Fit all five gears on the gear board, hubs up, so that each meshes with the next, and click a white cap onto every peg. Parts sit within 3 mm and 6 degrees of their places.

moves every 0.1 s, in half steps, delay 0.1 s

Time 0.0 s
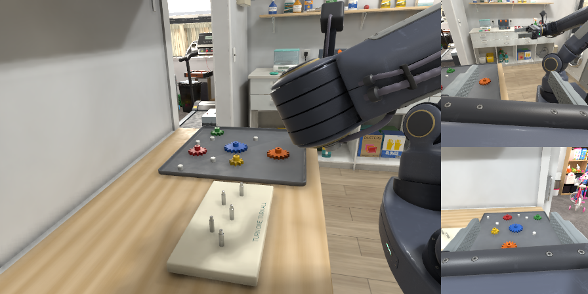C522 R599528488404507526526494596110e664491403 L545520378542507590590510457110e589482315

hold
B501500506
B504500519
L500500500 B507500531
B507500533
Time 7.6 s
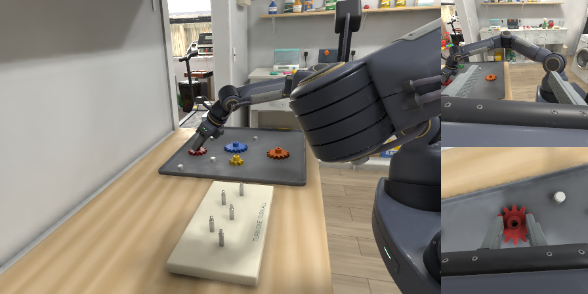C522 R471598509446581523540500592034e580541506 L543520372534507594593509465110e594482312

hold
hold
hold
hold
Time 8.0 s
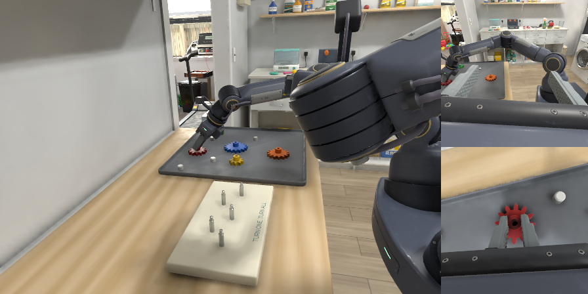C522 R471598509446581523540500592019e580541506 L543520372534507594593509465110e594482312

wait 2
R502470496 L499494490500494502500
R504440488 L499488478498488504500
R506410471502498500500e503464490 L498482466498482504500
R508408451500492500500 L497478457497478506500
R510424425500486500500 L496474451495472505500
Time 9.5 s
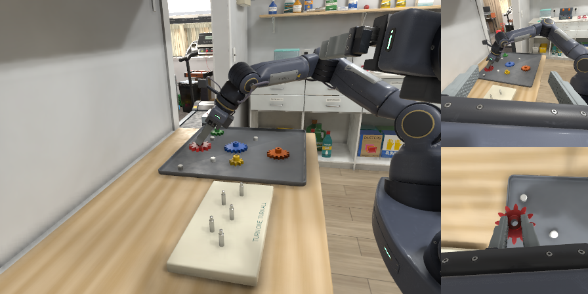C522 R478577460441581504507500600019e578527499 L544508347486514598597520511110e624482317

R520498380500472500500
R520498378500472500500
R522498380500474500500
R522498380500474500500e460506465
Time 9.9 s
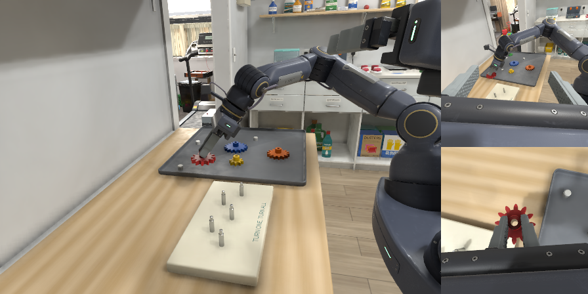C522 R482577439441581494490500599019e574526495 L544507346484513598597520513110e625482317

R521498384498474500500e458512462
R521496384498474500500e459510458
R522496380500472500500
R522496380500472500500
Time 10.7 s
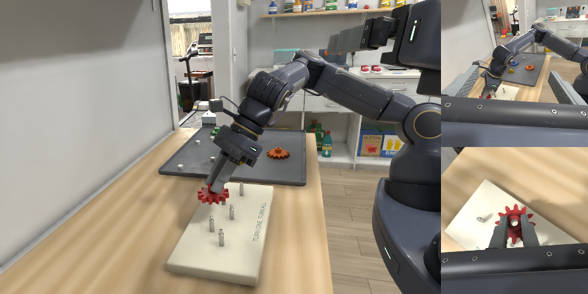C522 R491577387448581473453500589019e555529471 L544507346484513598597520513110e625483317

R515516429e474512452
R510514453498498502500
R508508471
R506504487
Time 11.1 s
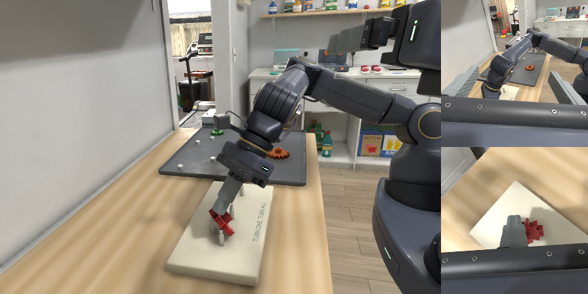C522 R493580374449581470449500586000e552530465 L544507346484513598597520513110e625482317

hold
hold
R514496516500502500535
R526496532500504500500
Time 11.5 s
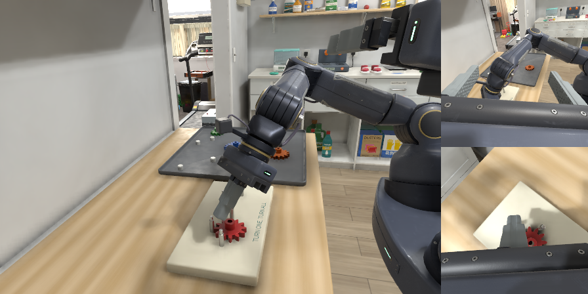C522 R494581372449581470449500586000e552530464 L544507346484513598597520513110e625482317

R538500547500506498500
R543508554502506498500
R538514547502506498500
R528514534
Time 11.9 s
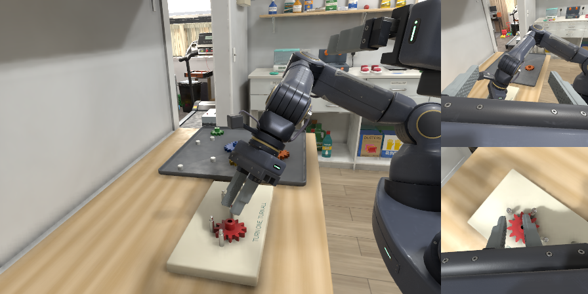C522 R500581380449581472452500588031e555527471 L544507346484513598597520513110e625482317

R516510520500502498500
hold
hold
hold
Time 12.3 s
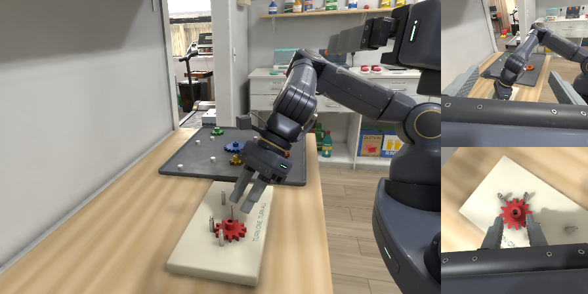C522 R503583385449582473454500589035e558527475 L544507346484513598597520513110e625482317

R496512498
R487524494e485522492
R481534491e481528488
R481532489e482526486
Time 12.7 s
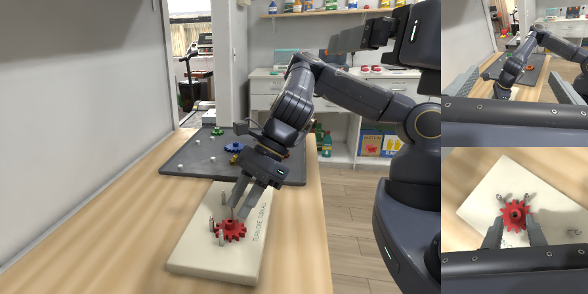C522 R501587384449582473454500589035e556528474 L544507346484513598597520513110e625482317

R483528492
R487522494
R494512497
R500504498
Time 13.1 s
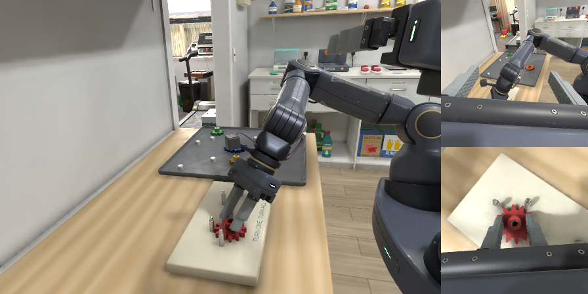C522 R498593382449582473454500589035e553533471 L544507346484513598597520513110e625482317

hold
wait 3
R502498502
R501496504
hold
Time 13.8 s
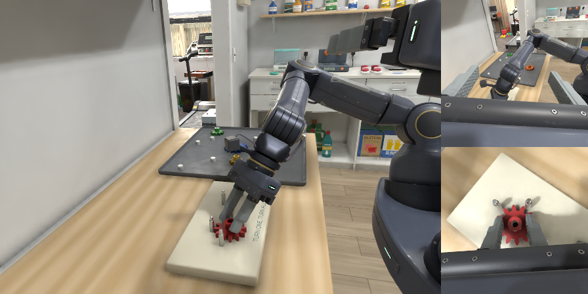C522 R498593382449582473454500589035e553533471 L544507346484513598597520513110e625482317

hold
hold
R502500500500500500465
hold
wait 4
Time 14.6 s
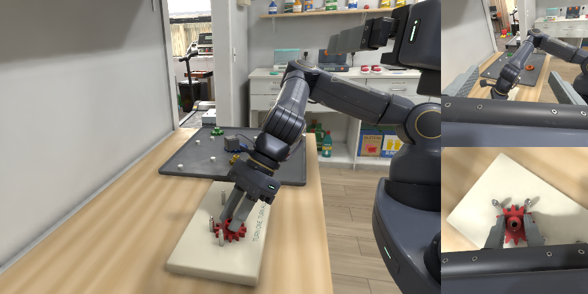C522 R497593383449582473454500589021e553533471 L544507346484513598597520513110e625482317

hold
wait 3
R504476501
R504452501
R502424500
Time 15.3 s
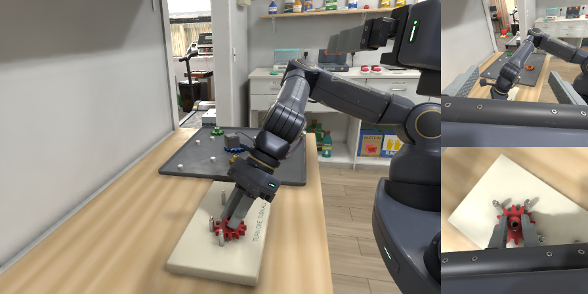C522 R498590383449582473454500589020e553533471 L544507346484513598597520513110e625482317

R499416496500502500500
R489430474500508500500e496474465
R482460455500514500500e481490443
R482500453500512500500
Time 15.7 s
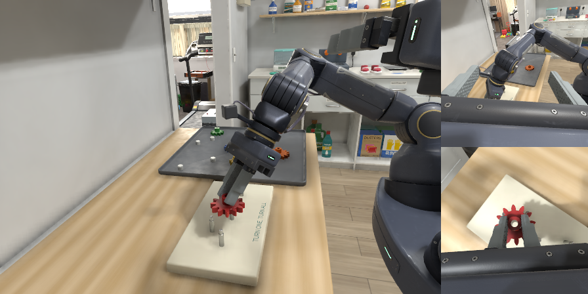C522 R496576379448582475457500590020e555526469 L544507346484513598597520513110e625482317

R486524468500508502500
R492528483
R497520490
hold
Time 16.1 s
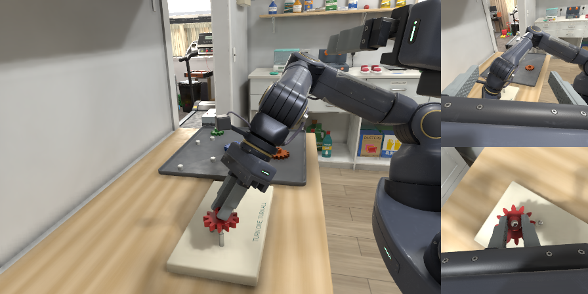C522 R493580373447582478462500592020e551527460 L544507346484513598597520513110e625482317

R502502500
hold
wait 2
R504506502
R503514504
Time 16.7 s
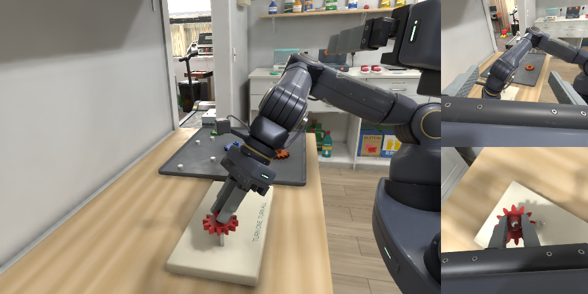C522 R493581373447581478462500592020e551528459 L544507346484513598597520513110e625482317

R503518504
R502518502
R502516500
R502514500
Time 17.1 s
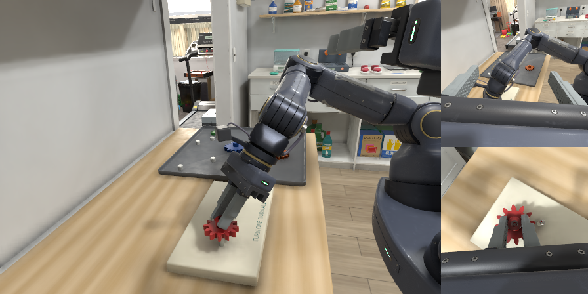C522 R493585373447582478462500592020e550530460 L544507346484513598597520513110e625482317

hold
hold
hold
R502510502
R504520502
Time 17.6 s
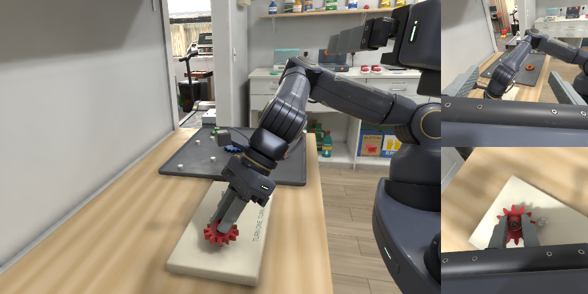C522 R493586373447581478462500592020e550530460 L544507346484513598597520513110e625482317

R504524502
R502520502
R502516502
R502512502
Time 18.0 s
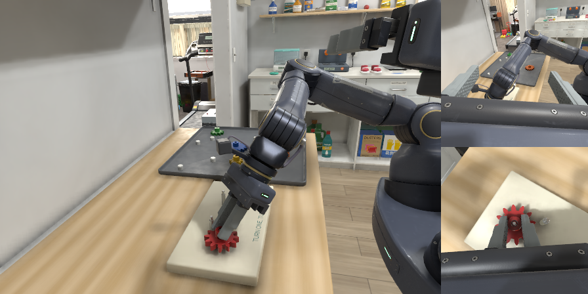C522 R493591373447581477461500592020e549532459 L544507346484513598597520513110e625482317

R504508502
hold
hold
R502500502500500500514
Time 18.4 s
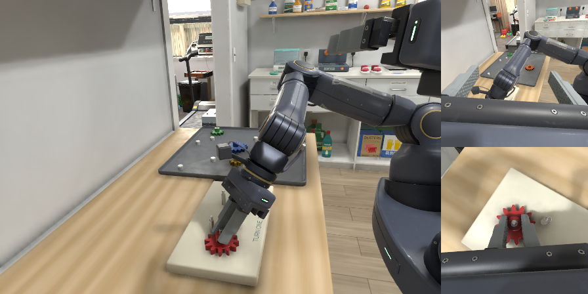C522 R493593373446581478462500592020e549533459 L544507346484513598597520513110e625482317

hold
hold
hold
hold
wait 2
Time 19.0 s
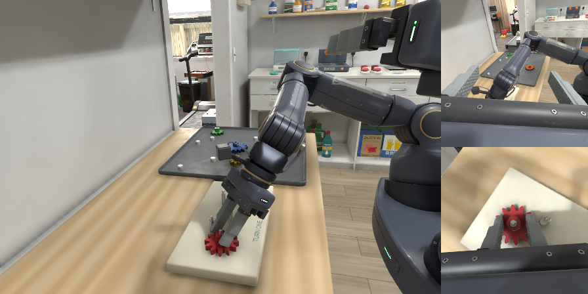C522 R493593373447581478462500592034e549533459 L544507346484513598597520513110e625482317

hold
R511472506
R523446513e516474518
R531428538500506500500e528462534
R534434567500514500500e538458549
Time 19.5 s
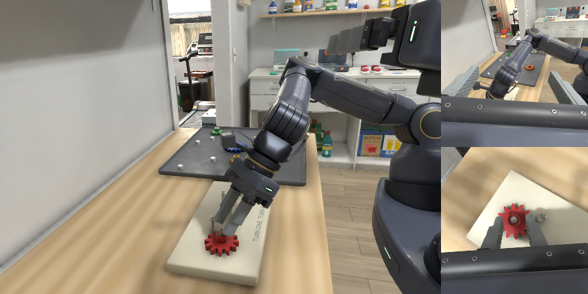C522 R497584376446581478463500593034e552528463 L544507346484513598597520513110e625483317

R528456594500522500500e546460562
R526480614500528500500e550468569
R523496622500532498500e553476571
R521498620500530498500e556478566
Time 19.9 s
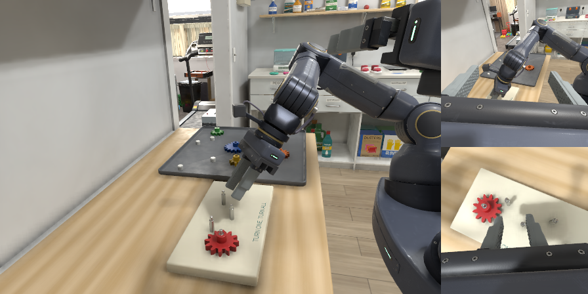C522 R501579394443581487477500597034e559522473 L544507346484513598597520513110e625482317

R521498618500530498500e560478562
R523498618500530500500e565478559
R523498618500530500500e566482553
R523498620502530498500e568482549
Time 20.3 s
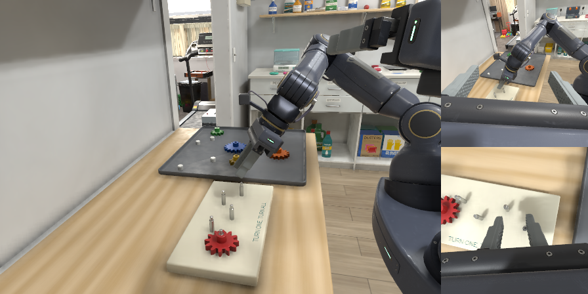C522 R505578422442582500501501600034e576517490 L544507346484513598597520513110e625482317

R521498618502530498500e569482541
R523498618500530500500e574480538
R525498620500530500500e574482534
R523498618500530500500e571484527
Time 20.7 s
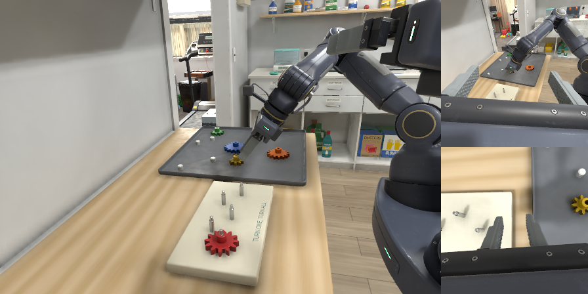C522 R510578446444582512522501598034e591513498 L544507346484513598597520513110e625482317

R523498618500530498500e568486523
R521500616500530498500e562488518
R514518611502528500500e544500518
R504538597502524500500e522518519
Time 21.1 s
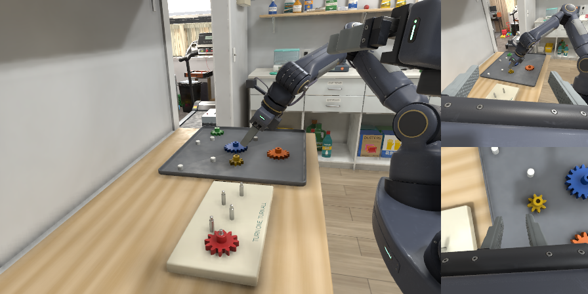C522 R513579467448582522540501592034e601511502 L544507346484513598597520513110e625482317

R493550568
R485548534500506500500
R489528511
R496510501
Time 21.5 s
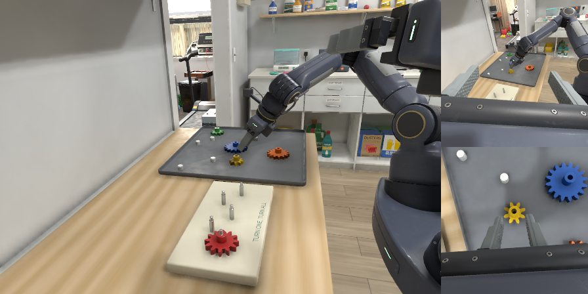C522 R511589480450582527548500588034e602516506 L544507346484513598597520513110e625483317

hold
hold
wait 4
R489520505
R478540511
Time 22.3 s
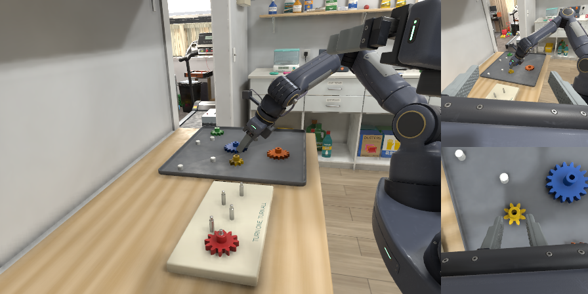C522 R511589479450582527548500588034e601516506 L544507346484513598597520513110e625483317

R474546515
R478536513
R487520506
R498506502
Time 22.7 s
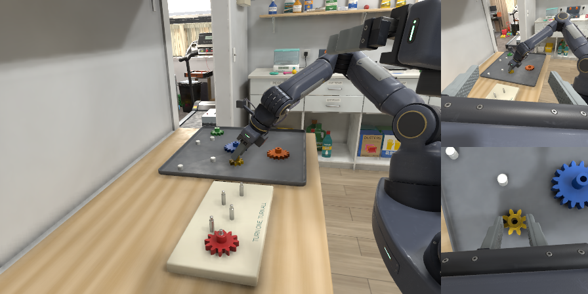C522 R505598482450582527548500588034e596523507 L544507346484513598597520513110e625483317

hold
hold
R502498500500500500465
hold
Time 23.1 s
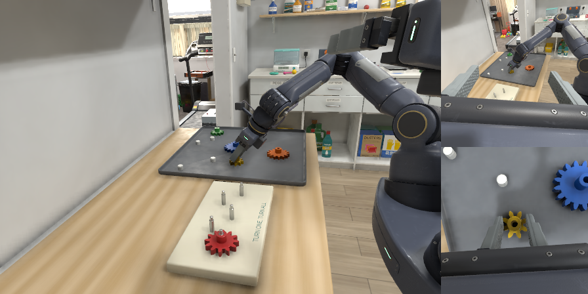C522 R505598482450582527548500588034e596523507 L544507346484513598597520513110e625483317

hold
hold
hold
hold
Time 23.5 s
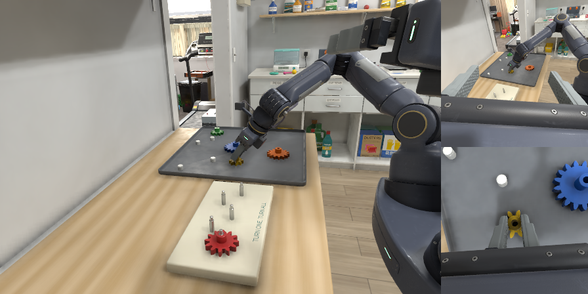C522 R505598482450582527548500588019e596523507 L544507346484513598597520513110e625483317

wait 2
R501472494
R500442488e509476491
R496416471500496500500e508466485
R492410453500490500500e503464480
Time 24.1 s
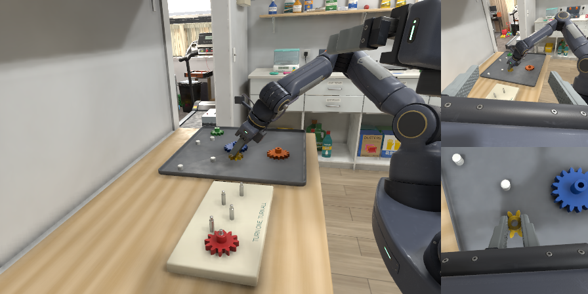C522 R505589480450582527547500588019e597519506 L544507346484513598597520513110e625482317

R486426424500480500500e487472476
R483454401500472500500e469490478
R480478389500468500500e454504478
R479492382500466500500e447510477
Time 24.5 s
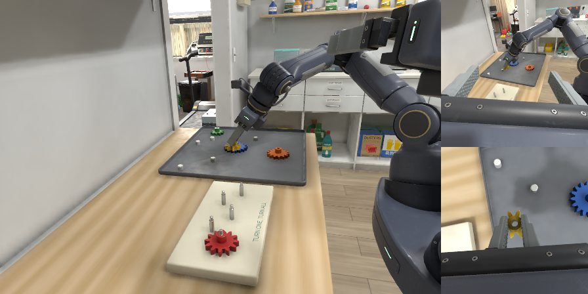C522 R502578465447582519534500594019e594515502 L544507346484513598597520513110e625482317

R479498380500464500500e441514476
R481496383500464502500e441516474
R483498383500466502500e441518470
R481498383498466500500e440520464
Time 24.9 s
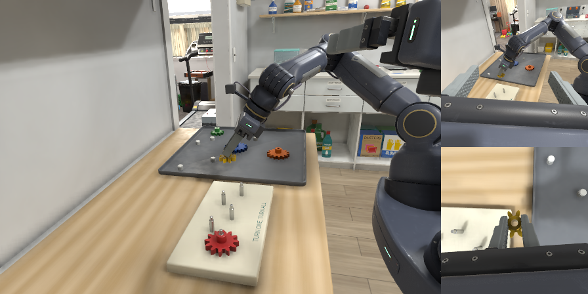C522 R497578440443582506509500600019e582518497 L544507346484513598597520513110e625482317

R481498385498466500500e441520460
R481496381500464500500e437522454
R483498383500464502500
R483498383500464502500
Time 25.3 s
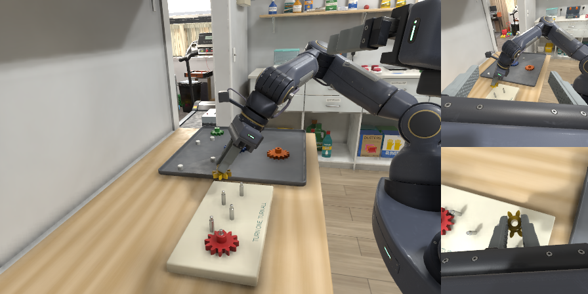C522 R493577416444583492485500599019e570522488 L544507346484513598597520513110e625482317

R484502389500470500500
R485506395500476500500
R487512412498484502500e455526444
R489514432498490502500
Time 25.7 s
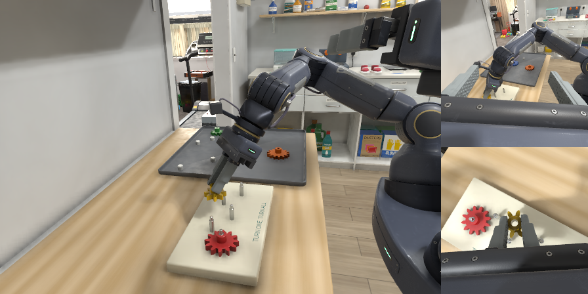C522 R490579393447583481465500594019e559526475 L544507346484513598597520513110e625482317

R494512455
R496508471
R500504486
hold
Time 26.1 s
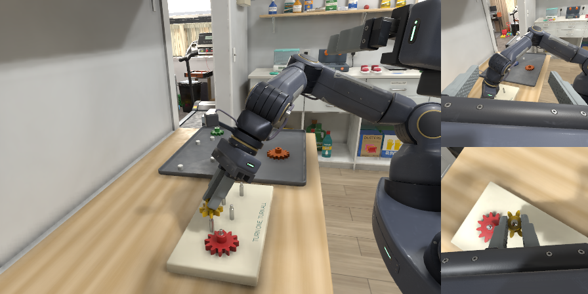C522 R488581384447582479463500593019e553529468 L544507346484513598597520513110e625482317

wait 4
R504498502
hold
hold
R502498502
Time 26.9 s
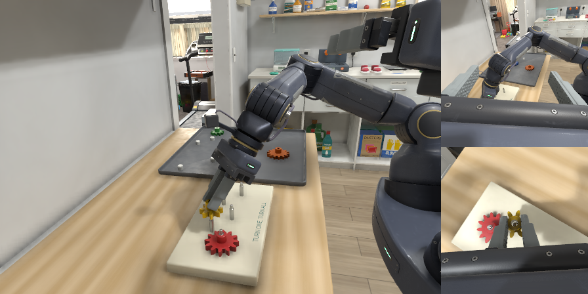C522 R488581384447582479463500593019e553529467 L544507346484513598597520513110e625482317

hold
R502500502
R502504500
R502508500
R502514500
R502516502
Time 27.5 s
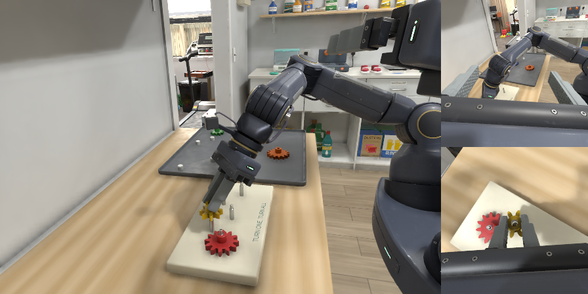C522 R488583384447582479463500593019e553530467 L544507346484513598597520513110e625482317

R502516502
R502514500
hold
hold
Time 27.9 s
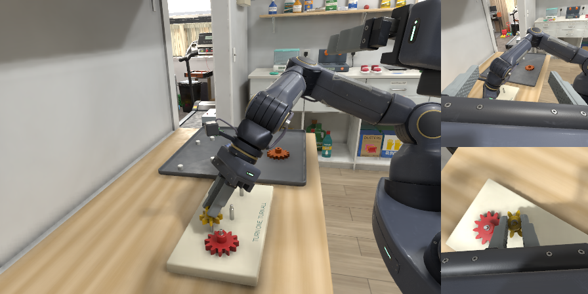C522 R488585384447582478463500593019e553531468 L544507346484513598597520513110e625482317

hold
R504498501
R504492501
R502490502
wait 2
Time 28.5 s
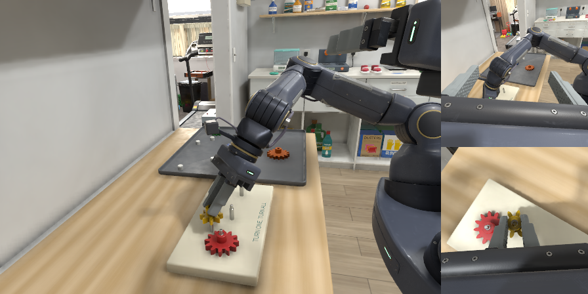C522 R488585385447582479463500593019e553530468 L544507346484513598597520513110e625482317

R502498500
hold
R502500500
R502502500
R504506501
R504510501
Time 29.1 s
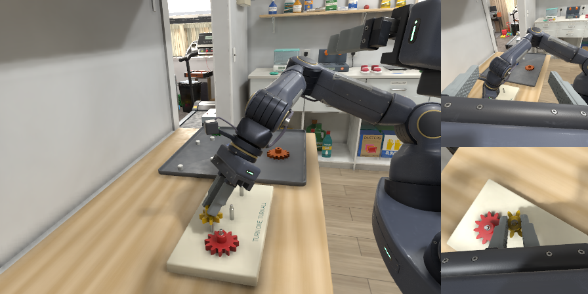C522 R488585384447582479463500593019e553531467 L544507346484513598597520513110e625482317

hold
hold
hold
R502510502
R502520502
